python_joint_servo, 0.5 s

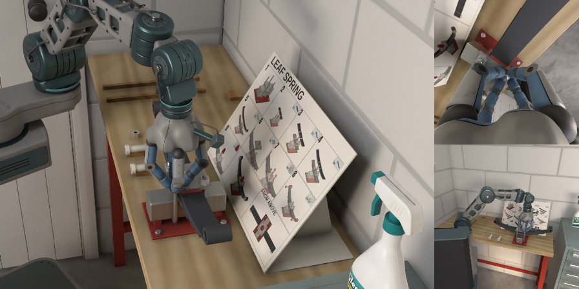R joints 5 84 34 69 -1 77 122, 235 -478 127, 0 1 -100, -86 51 0, 14, tips 0 -18 157, 16 0 157, 0 15 158, -19 0 159. Torso joints 571. Base. Camera -388 -1307 913, 55 62 -56, 77 -64 5
arm.servo_j([0.090, 1.461, 0.598, 1.204, -0.010, 1.345, 2.133])
arm.gripper.move(0.014)
arm.move_thumb(0.000, -0.018, 0.157)
arm.move_index(0.016, 0.000, 0.157)
arm.move_middle(0.000, 0.015, 0.158)
arm.move_ring(-0.019, 0.000, 0.159)
torso.move(0.571)
base.move(0.000, 0.000, 0.000)

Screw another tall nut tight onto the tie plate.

arm.servo_j([0.094, 1.457, 0.590, 1.198, -0.010, 1.356, 2.135])
arm.gripper.move(0.018)
arm.move_thumb(0.000, -0.020, 0.157)
arm.move_index(0.018, 0.000, 0.157)
arm.move_middle(0.000, 0.017, 0.157)
arm.move_ring(-0.020, 0.000, 0.158)
